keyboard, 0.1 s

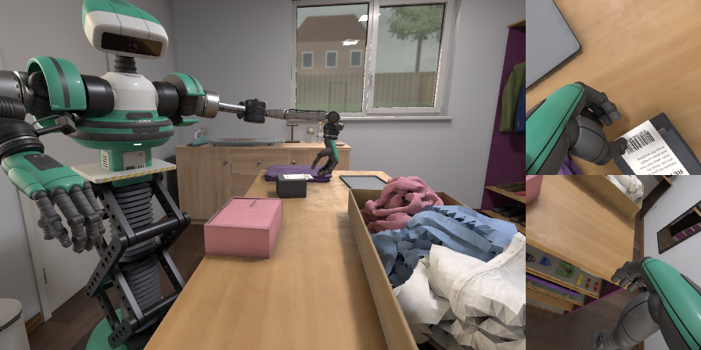R -304 184 418, 0 100 -1, 95 -1 -31, 78, tips 15 0 124, 21 93 126, 4 94 125, -12 94 121, -27 94 107. L 223 230 1152, -71 71 -4, -70 -71 -4, 26, tips 15 -26 124, 21 -67 125, 4 -68 125, -12 -68 122, -27 -70 109. Base. Camera 1131, 0 21 98, 100 1 0

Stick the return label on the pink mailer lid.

L> a7 f5 x1
